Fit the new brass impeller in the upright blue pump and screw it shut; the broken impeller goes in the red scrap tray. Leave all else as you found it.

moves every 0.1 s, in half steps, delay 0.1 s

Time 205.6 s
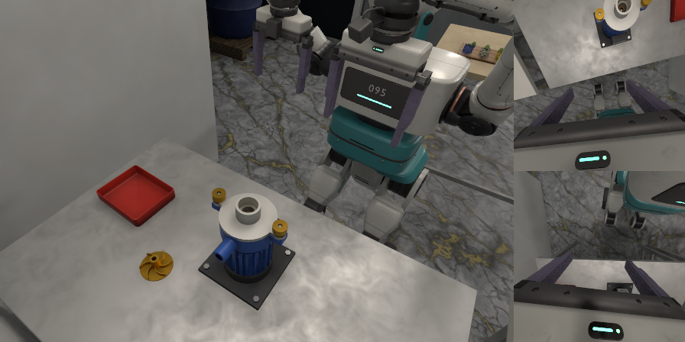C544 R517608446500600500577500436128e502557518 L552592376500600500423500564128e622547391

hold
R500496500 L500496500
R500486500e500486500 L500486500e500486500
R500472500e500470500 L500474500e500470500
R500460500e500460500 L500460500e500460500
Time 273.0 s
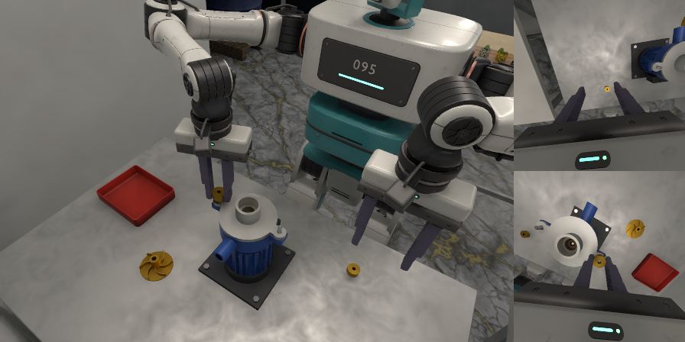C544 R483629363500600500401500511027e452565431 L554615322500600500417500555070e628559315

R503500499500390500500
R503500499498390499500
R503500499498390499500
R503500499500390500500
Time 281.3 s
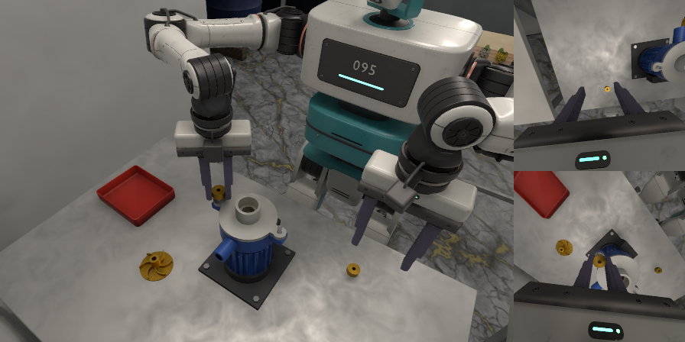C544 R483628363500600499600500507027e452571431 L554615322500600500417500555070e628559315

R502472504
R497448505502506501500 L495498504
R474450512500512500500 L476494516
R448468515500518500500 L449492529
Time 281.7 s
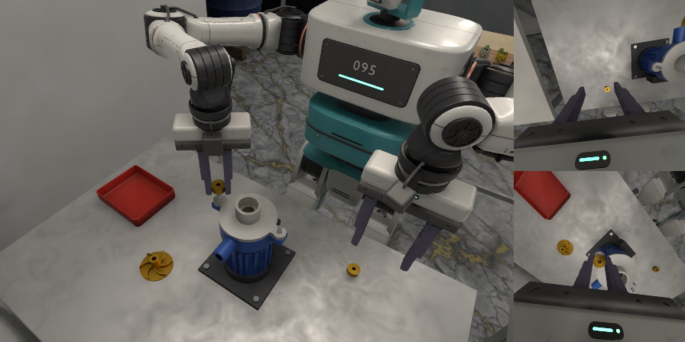C544 R483623364500600500600500506027e452569431 L553615323500600500417500555070e627559315

R425506519501524498500 L426492539
R415540520500526500500 L418490545
R416564521500526500500 L414488548e411476518
R424574521499526502500 L413490549
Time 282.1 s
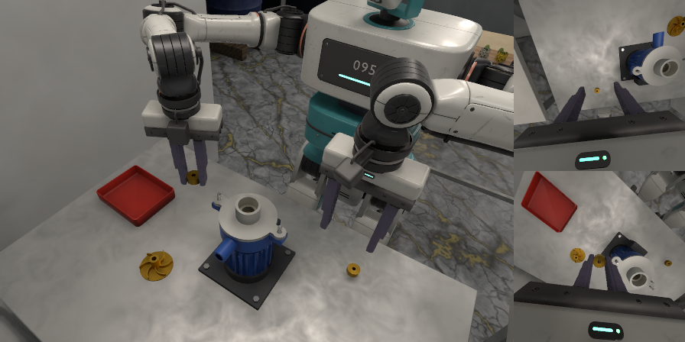C544 R468623368501600500599500489027e449570439 L539613330500600500417500555070e612556316

R432582519499526502500 L414492548
R438588516499526502500 L414494548
R448594512500526500500e495528520 L412498547
R455596512500526500500e498530515 L414502548
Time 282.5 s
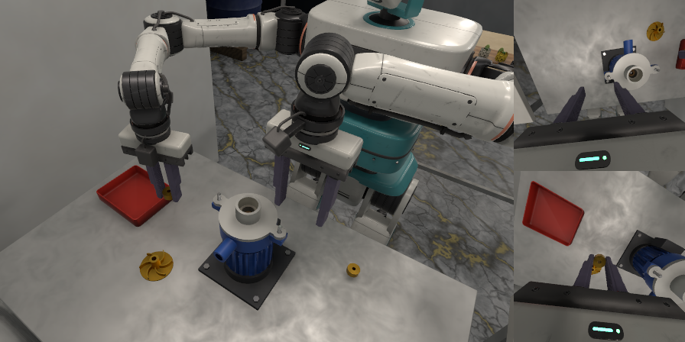C544 R453641372500600500595500470027e446578446 L520611341501600500417500555070e591553323

R464600508499526502500 L418510545
R474600508499526502500 L425518541
R486588503499522502500 L451526526
R494572501499516502500 L479528511
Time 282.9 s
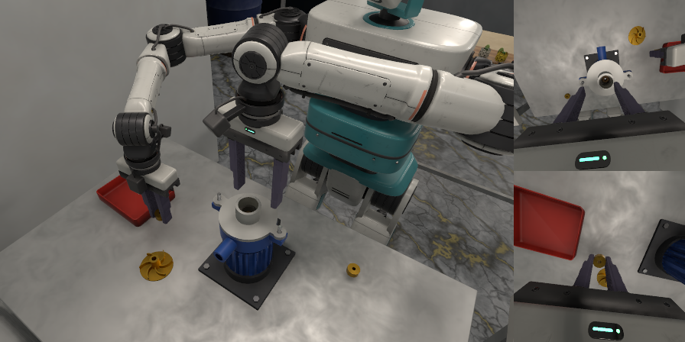C544 R444664374500600500587500451027e446586448 L501613351501600500417500555070e573554333

R498550499500508500500 L496520502
R501532498500502500521 L500510500
R500516500
hold
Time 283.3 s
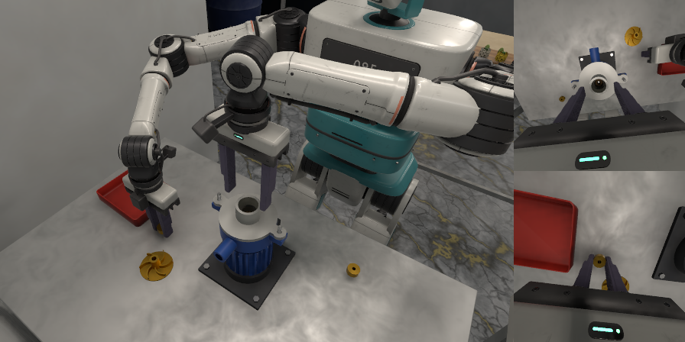C544 R444676374500600500583500445027e447591447 L498618353500600500417500555070e571556334

hold
hold
hold
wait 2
L500516500
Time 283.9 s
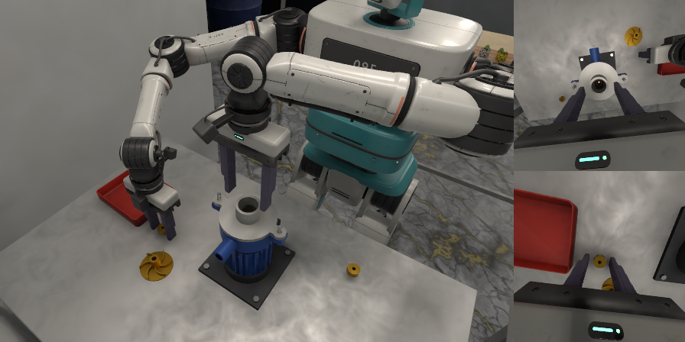C544 R444676374500600500583500445048e447592447 L499618353500600500417500555070e571557334

L500532500
L502540501
L502540501
L503538499
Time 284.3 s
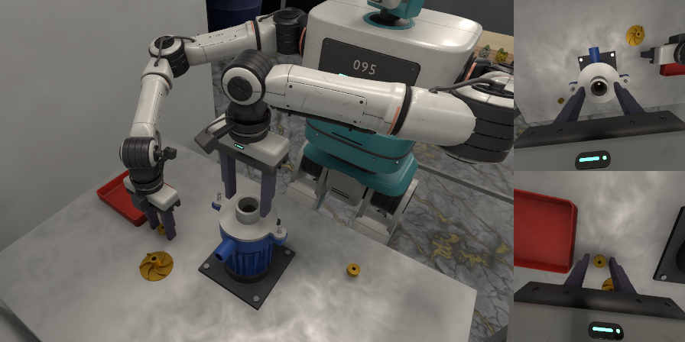C544 R444676374500600500583500445048e447592447 L499623353500600500417500555070e571559333

L500532500
L500518500
hold
hold
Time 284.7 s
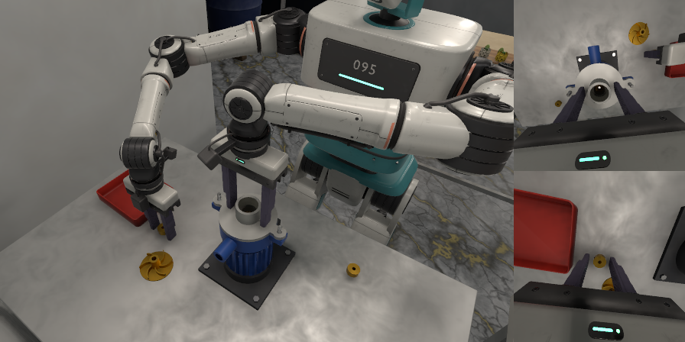C544 R444676374500600500583500445048e447592447 L499630353500600500417500555070e571562332

L500500500500500500460
L500500500500500500460
L500500500500500500460
L500500500500500500460
L500500500500500500490
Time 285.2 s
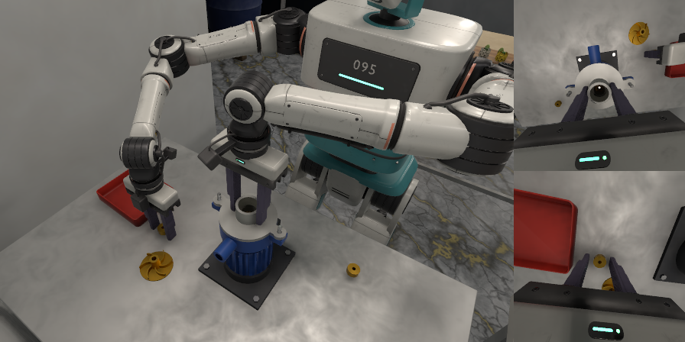C544 R444676374500600500583500445048e447592447 L499630353500600500417500555051e571563332

L500500500500500500490
L500500500500500500490
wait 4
R500474500 L500476500
R503446499500500500508 L500454500
R506422499 L507442497
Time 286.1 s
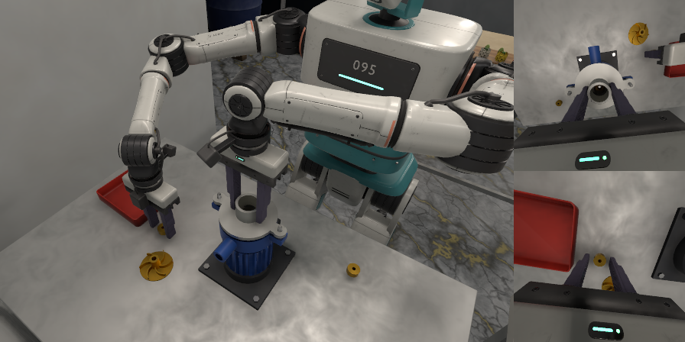C544 R443673374500600500583500445048e447591447 L499627353500600500417500555051e571562332

R509412496 L518444490
R519404493 L544454475e544470478
R528400489 L569464461
R537402485 L584474451
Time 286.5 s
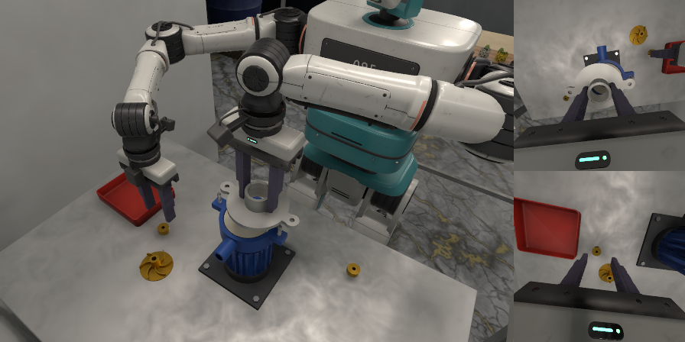C544 R447653373500600500583500445056e446584448 L506616349500600500417500555051e576556330

R547406482e505458477 L589484452
R555412480e508454472 L588490453
R563418478e512460462 L586490452
R570426475 L587494451
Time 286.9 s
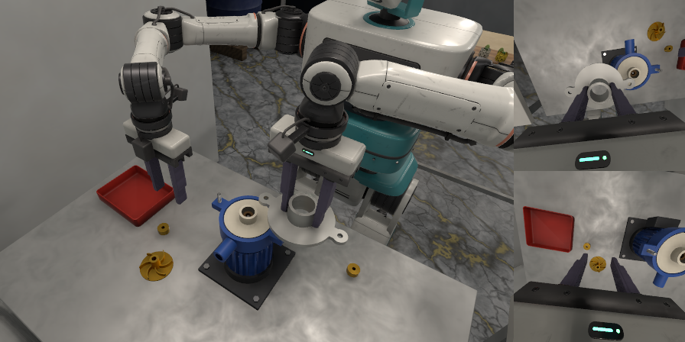C544 R458632369499600500583500445056e447574444 L525613338499600500417499555051e596554321

R575430471 L587496451
R581440468 L587502451
R587448467 L583504453e587510493
R590460464 L570508463
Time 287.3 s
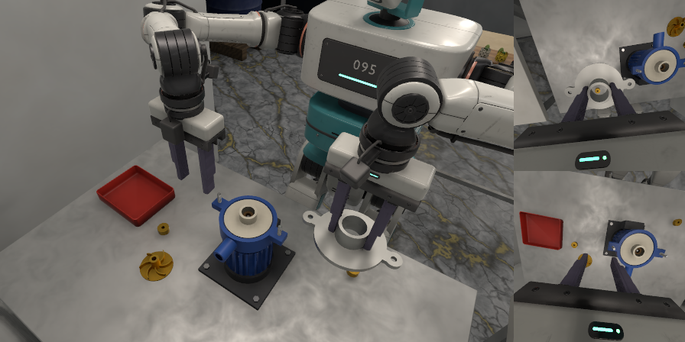C544 R475617362499600500583501445056e451567433 L545613327499600500417499555051e616557316

R592472465 L549510474
R587496467 L526508485
R576520469
R547534482
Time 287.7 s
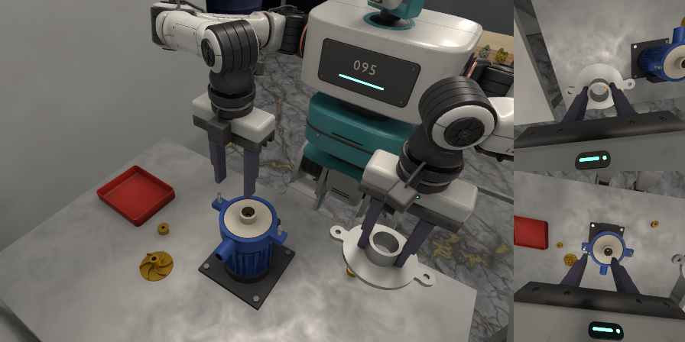C544 R495614354499600500583501445056e459563420 L554615322500600500417499555051e628559315

R519536493
R506526499
R502512501
hold
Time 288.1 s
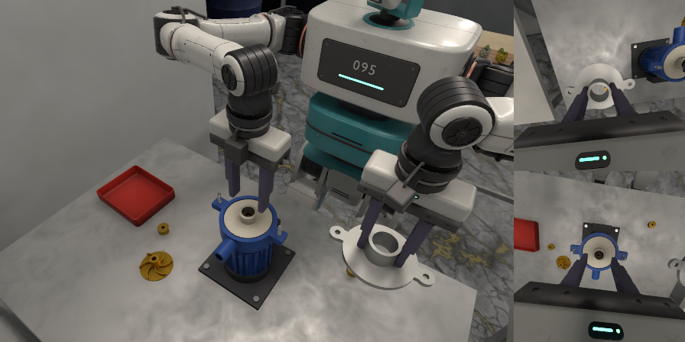C544 R499620353500600500583501445056e461566416 L554615322500600500417500555051e628559315

hold
R499516502
R499534502
R499540502e495510504
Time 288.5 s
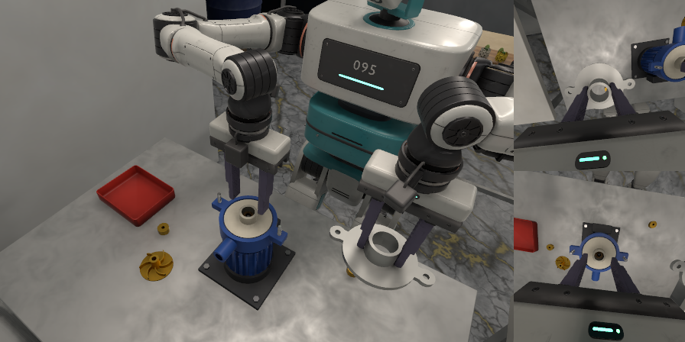C544 R499623353500600500583500445056e461567416 L554615322500600500417500555051e628559315

R499538502e495510504
R500536500
R500534500
R499520502
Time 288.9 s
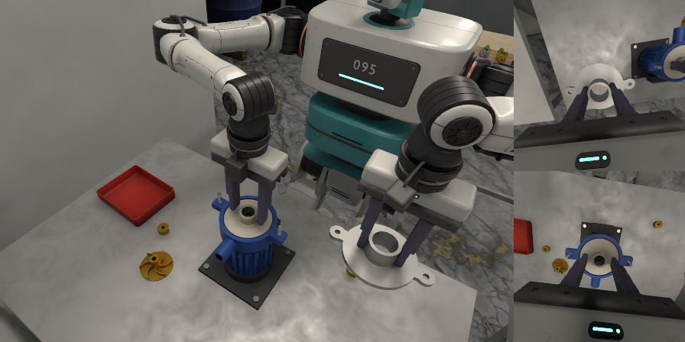C544 R499631353500600500583500445056e460570417 L554615322500600500417500555051e628559315

hold
hold
R500498500500500500460
R500500500500500500460
R500500500500500500460
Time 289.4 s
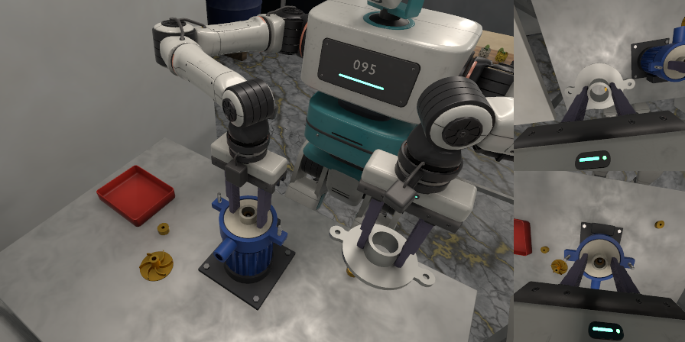C544 R499633353500600500583500445056e459571417 L554615322500600500417500555051e628559315

hold
R500500500500500500464
hold
R502496501
R502476501
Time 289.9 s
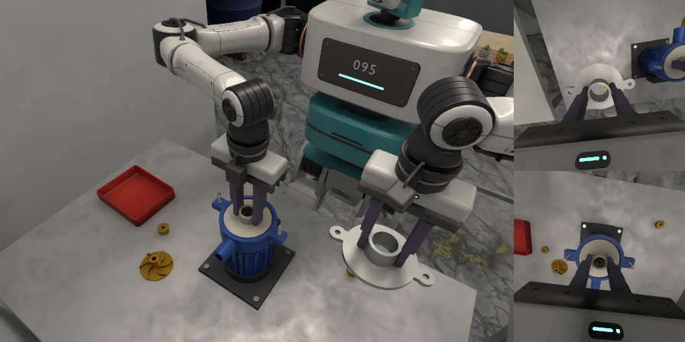C544 R499633353500600500583500445036e459571417 L554615322500600500417500555051e628559315

R498452503
R490438520
R480434539
R470448564
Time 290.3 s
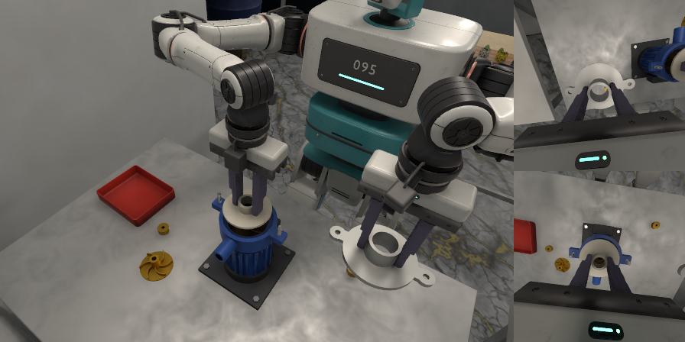C544 R498624355500600500583500445036e459567418 L554615322500600500417500555051e628559315

R461472582
R457498589
R457518589
R460538583
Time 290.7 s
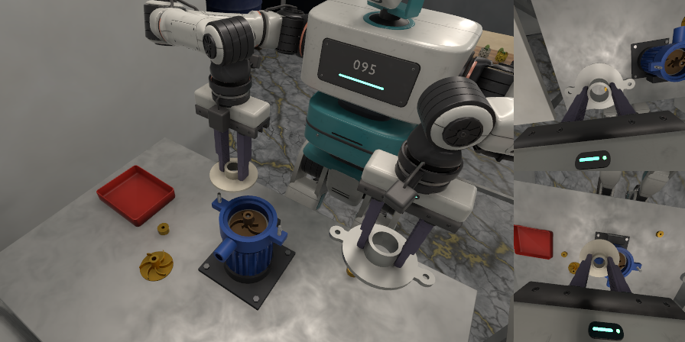C544 R490617371500600499583500445036e451566434 L554615322500600500417500555051e628559315

R461554577
R467566569e483528584
R471576558
R478584547
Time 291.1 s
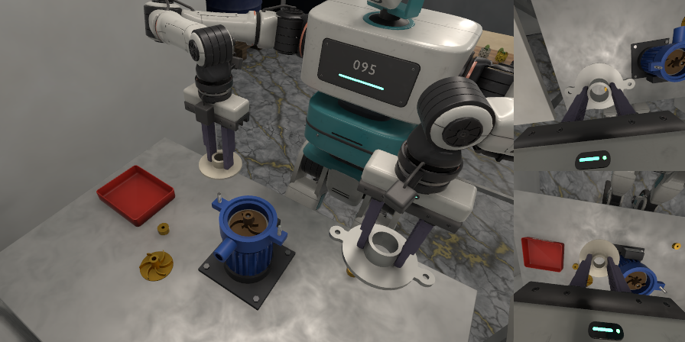C544 R481628388500600500583500445036e446572454 L554615322500600500417500555051e628559315

R482590541
R484594530
R488596523
R492596516
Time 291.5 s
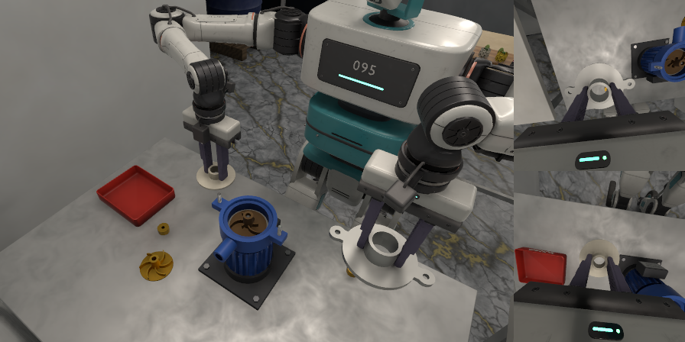C544 R477648397500600500583500445036e445581465 L554615322500600500417500555051e628559315

R495594511
R497580505e502522501
R499560502
R500542500
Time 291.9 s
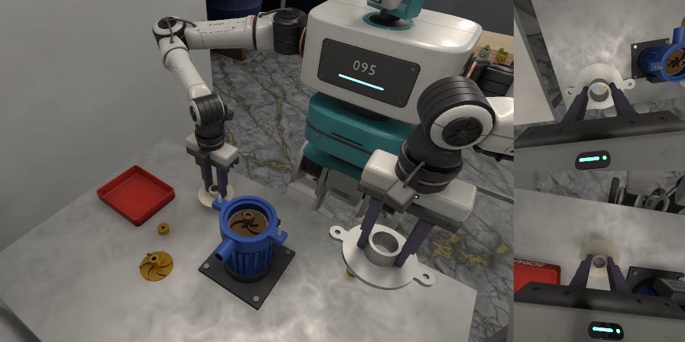C544 R476668400500600501583500445036e446588467 L553615322500600500417500555051e628559315

R500530500500500500520
R500516500
hold
hold
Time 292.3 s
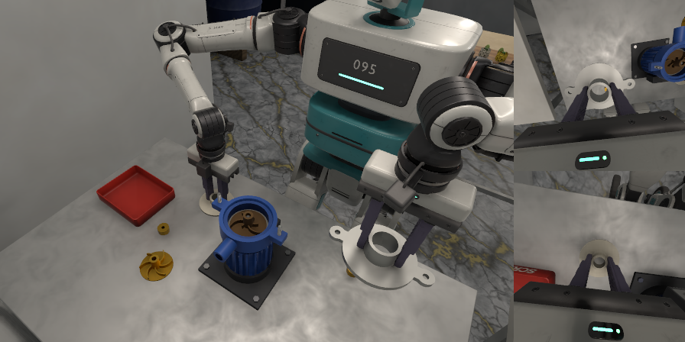C544 R476675400500600501583500445036e446590466 L554615322500600500417500555051e628559315

hold
hold
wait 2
R500474500
R501448498500500500482
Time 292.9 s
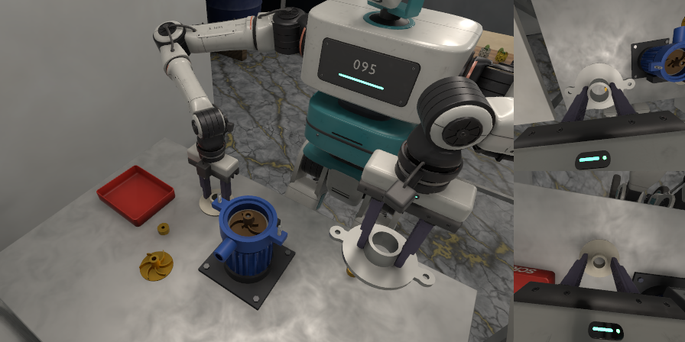C544 R476676400500600501583500445056e446590466 L554615322500600500417500555051e628559315

R504426493
R506414487
R509408477500500500500
R516408467
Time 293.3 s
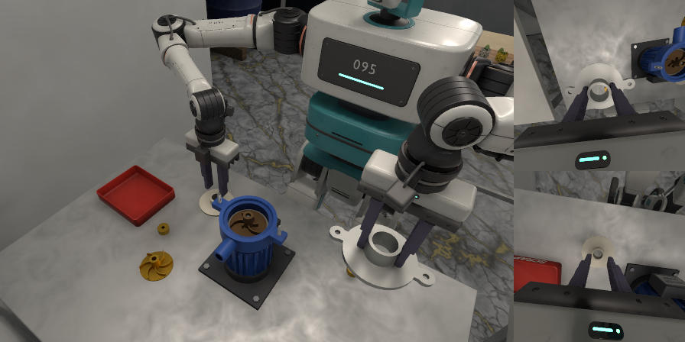C544 R476660399500600500583500445038e445585466 L554615322500600500417500555051e628559315

R523410455500500500500e497462444
R528416447e502460433 Le499496502
R531424439e508464423
R532430433
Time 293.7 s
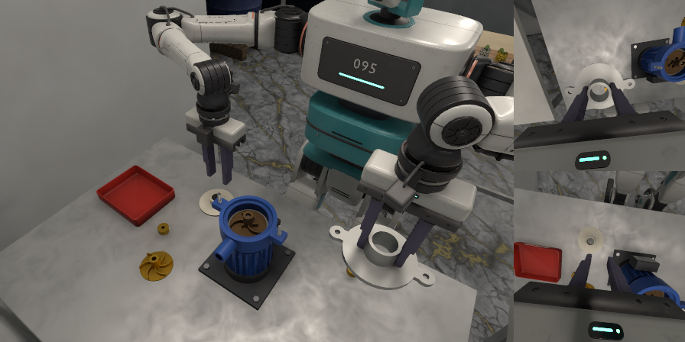C544 R481640389500600500583500445038e445577455 L554615322500600500417500555051e628559315

R534434430
R536440426
R538448420
R540458417
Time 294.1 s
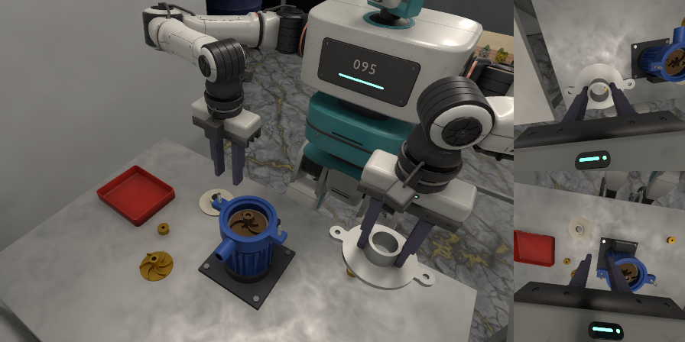C544 R489626374500600500583500445038e450570436 L554615322500600500417500555051e628558316

R540472417
R536488426
R523510451
R509524477
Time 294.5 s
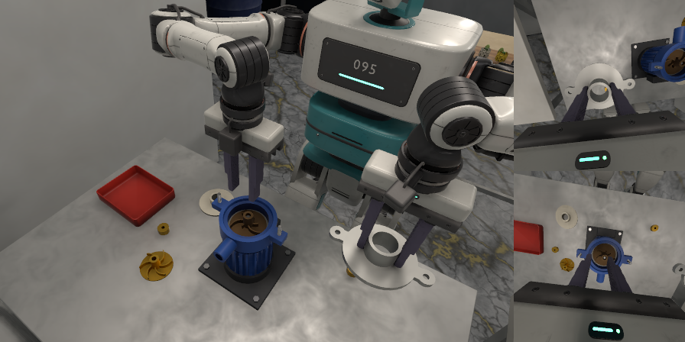C544 R498619356500600501583501445038e459566418 L554615322500600500417500555051e628558316

R501520494
R501510498
R500504500
hold
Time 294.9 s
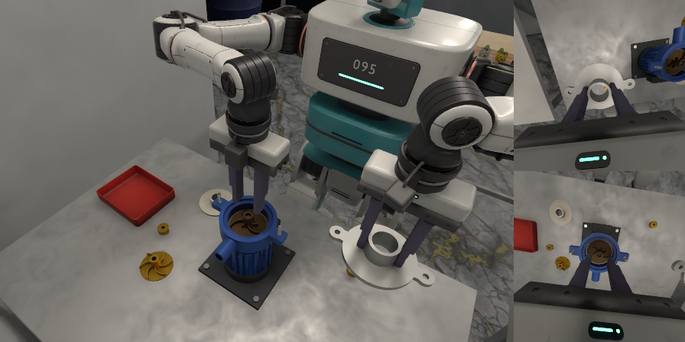C544 R499623353500600500583500445038e461568416 L553615322500600500417500555051e628559316

hold
hold
R500516500
R500532500
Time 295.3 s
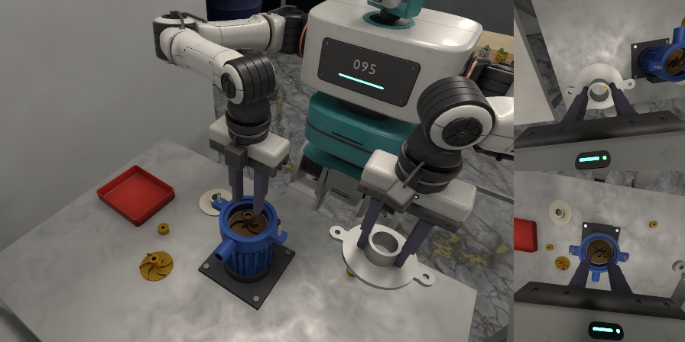C544 R499623353500600500583500445038e460568416 L554615322500600500417500555051e628559316

R499540502e495514504
R499540502e495514504
R497536501e496516502
R498532499e497516501
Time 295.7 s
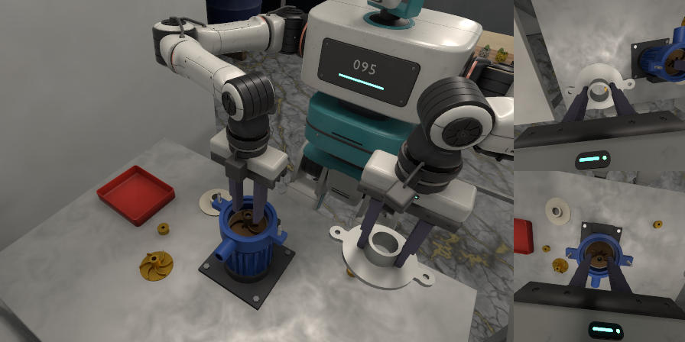C544 R499631353500600500583500445038e460571417 L554615322500600500417500555051e628559316

R499520502e499506502
Re499502502
hold
R502500501500500500462
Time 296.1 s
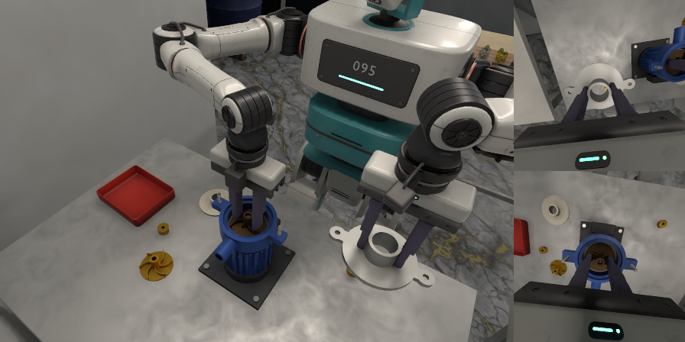C544 R498635353500600500583500445038e459573417 L554615322500600500417500555051e628559316

hold
hold
hold
R500498500
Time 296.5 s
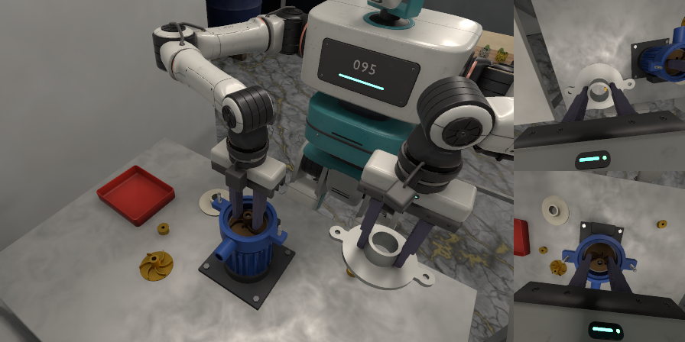C544 R499636353500600500583500445032e459573417 L554615322500600500417500555051e628559316

hold
R498494499
R498474499
R497450501
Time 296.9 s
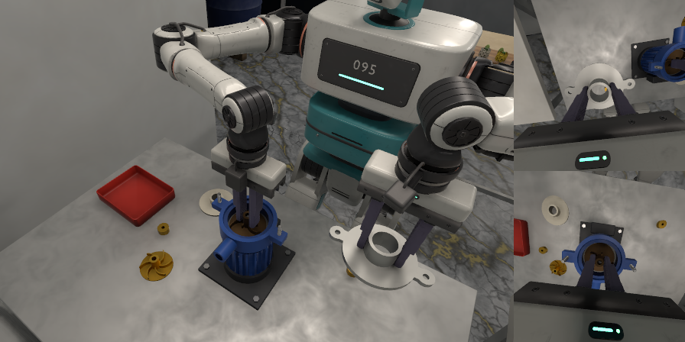C544 R499635353500600500583500445020e459573417 L554615322500600500417500555051e628559316

R496436502
R491430506
R472428518
R447432533
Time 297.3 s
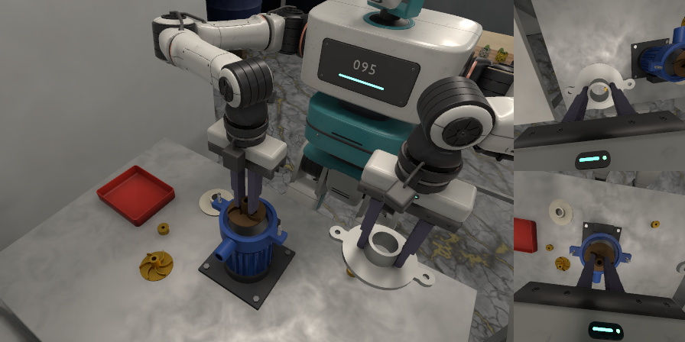C544 R498623353500600500583500445020e460567417 L554615322500600500417500555051e628559316

R427456546e469472565
R416486556e465478579
R413506557e465500579
R414518555e469518573
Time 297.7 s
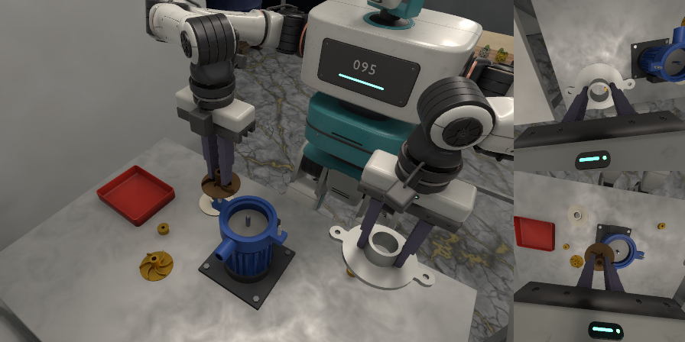C544 R483613363500600500583500445020e453562431 L554615322500600500417500555051e628559316

R414528555e474524573
R415534553e478524573
R416538552e483526569
R421542552e488526565
